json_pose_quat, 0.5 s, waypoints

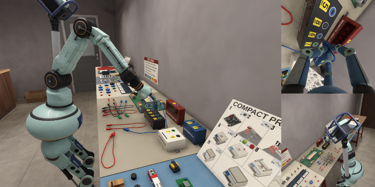R 553 -251 135, 64 -5 -77, 77 4 64, 5, tips 0 -10 146, 13 7 146, -5 4 144. Base. Camera 242 -1034 499, 25 91 -33, 96 -27 -1
{"arm": {"position": [0.553, -0.251, 0.135], "rotation": [0.260, 0.659, 0.671, 0.219], "gripper": 0.005, "thumb": [0.000, -0.010, 0.146], "index": [0.013, 0.007, 0.146], "middle": [-0.005, 0.004, 0.144]}, "base": [0.000, 0.000, 0.000]}

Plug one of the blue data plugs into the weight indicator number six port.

{"arm": {"position": [0.555, -0.250, 0.130], "rotation": [0.259, 0.658, 0.672, 0.220], "gripper": 0.000, "thumb": [0.000, -0.005, 0.143], "index": [0.006, 0.004, 0.143], "middle": [0.003, 0.000, 0.139]}}
